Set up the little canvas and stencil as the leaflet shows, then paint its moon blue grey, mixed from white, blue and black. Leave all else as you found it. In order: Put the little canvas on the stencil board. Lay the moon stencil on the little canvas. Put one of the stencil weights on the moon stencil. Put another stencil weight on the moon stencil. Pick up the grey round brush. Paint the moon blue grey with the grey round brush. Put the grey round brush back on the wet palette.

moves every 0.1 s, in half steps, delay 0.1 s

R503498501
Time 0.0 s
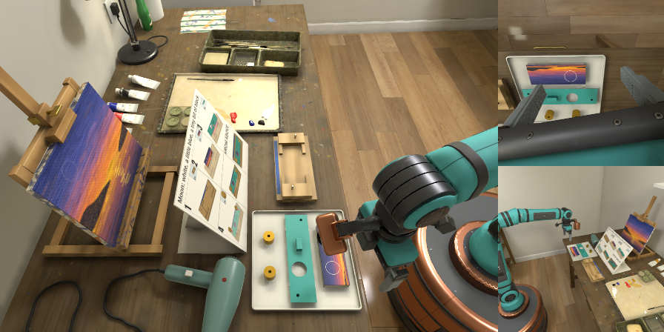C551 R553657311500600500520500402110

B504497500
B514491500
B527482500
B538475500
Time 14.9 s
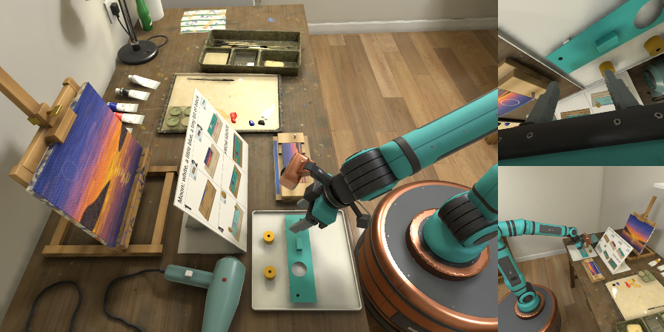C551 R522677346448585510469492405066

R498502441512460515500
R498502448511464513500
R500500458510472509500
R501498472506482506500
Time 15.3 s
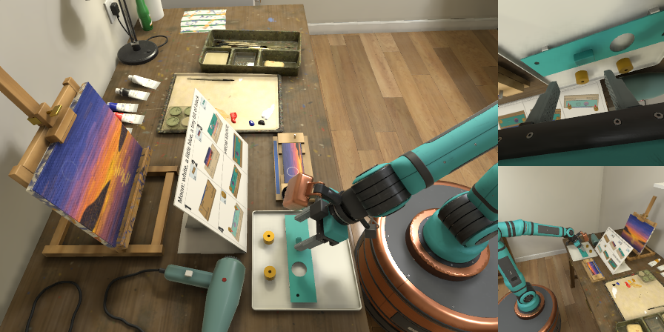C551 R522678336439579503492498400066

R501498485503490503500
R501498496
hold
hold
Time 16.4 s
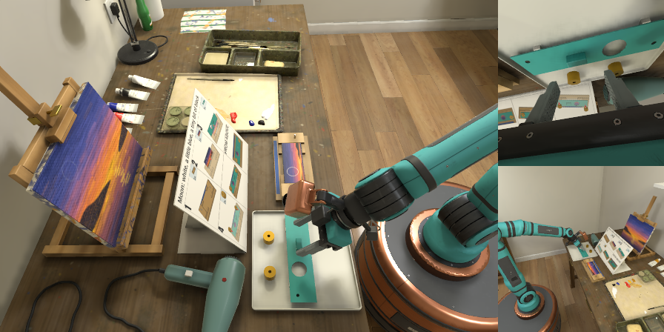C551 R522678333438578501498500400066

R502516499499500503478
R500532500
R500544500
R500540500
R503524501
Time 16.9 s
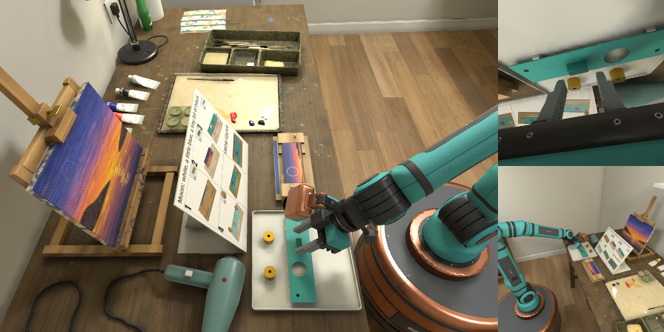C551 R521683333437578501498500400044

hold
R503500501
hold
hold
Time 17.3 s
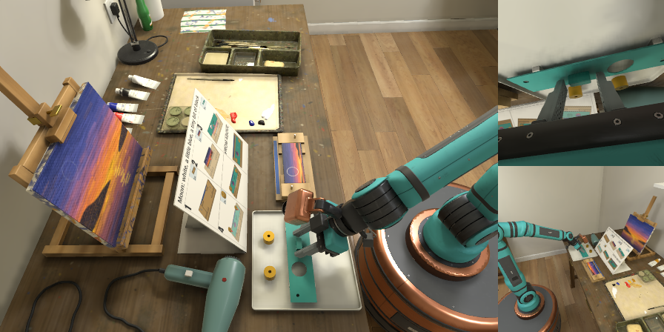C551 R521686333437578501498500400044

R502498499500500500474
hold
hold
hold
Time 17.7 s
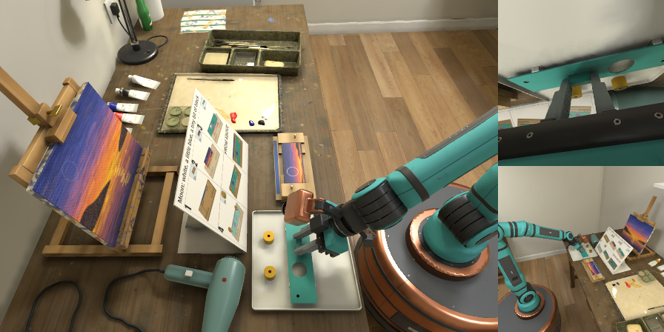C551 R521686333437578501498500400029

R503486501
R503464501
R503442514
R503426537
R505434568
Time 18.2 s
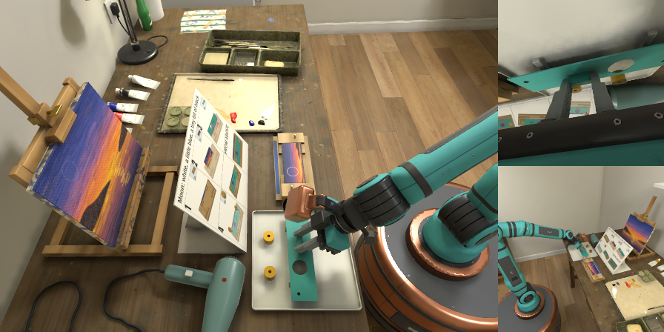C551 R522681334437578501499500400029

R507458597
R508484618
R509498628
R510500632
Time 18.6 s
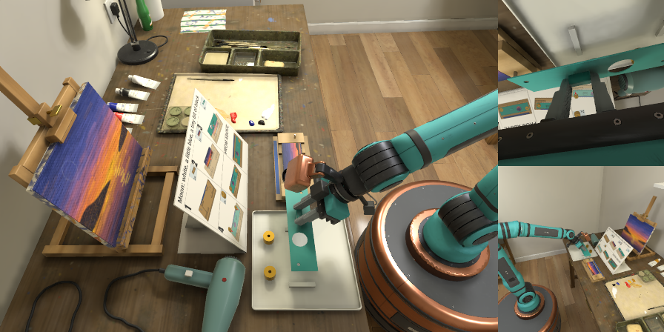C551 R522673349437578500499499400029

R510500632
R508500631
R508500631
R510500630
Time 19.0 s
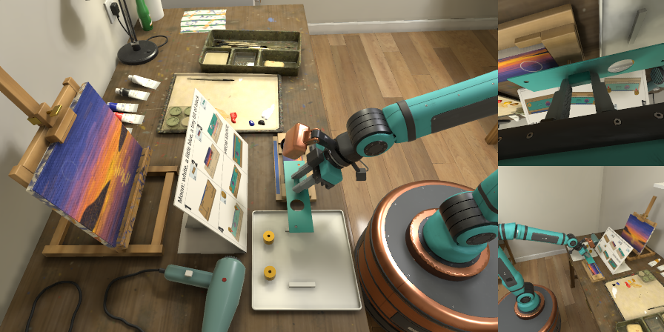C551 R523673372437578500499499400029

R510500630
R509504616
R507510591
R506512559
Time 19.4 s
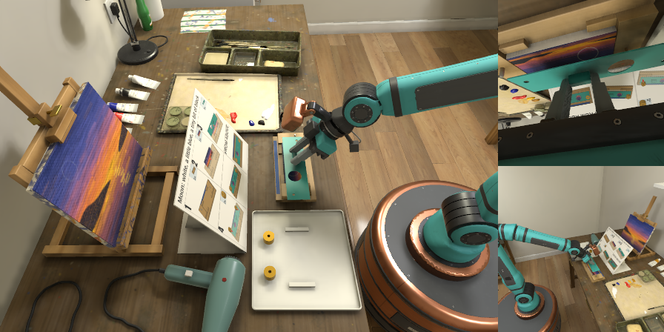C551 R523674395437578500499499400029

R504508528
R501504510
hold
R502498499
